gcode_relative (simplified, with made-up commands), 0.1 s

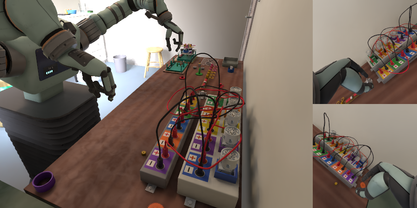R 544 -234 242, 0 18 -98, 100 0 0, 12, tips 13 22 104, 13 56 106, 6 37 63. L 564 232 239, 0 -20 -98, -100 0 0, 8, tips 13 -25 104, 13 -55 105, 5 -37 62. Base. Camera 798 -531 437, -33 79 -51, 93 38 -1

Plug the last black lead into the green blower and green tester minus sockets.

T1 G91 G1 X0.0 Y0.0 Z0.0 A0.0 B0.0 C0.0 S11.9
T2 G91 G1 X19.3 Y-4.1 Z-4.2 A-1.9 B-0.1 C0.0 S10.1
